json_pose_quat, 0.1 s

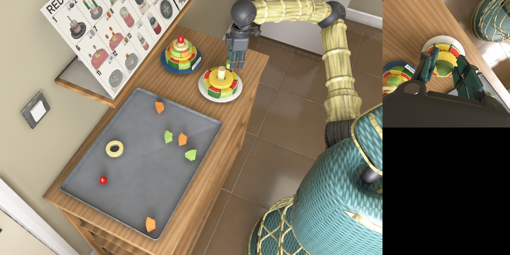R 520 -427 1012, 0 0 -100, -30 95 0, 43. Camera 481 570 2036, 11 -53 -84, -97 -22 1
{"arm": {"position": [0.520, -0.427, 1.012], "rotation": [0.001, 0.150, -0.989, -0.001], "gripper": 0.043}}

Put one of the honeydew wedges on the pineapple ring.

{"arm": {"position": [0.518, -0.428, 1.009], "rotation": [0.003, 0.150, -0.989, -0.001], "gripper": 0.040}}
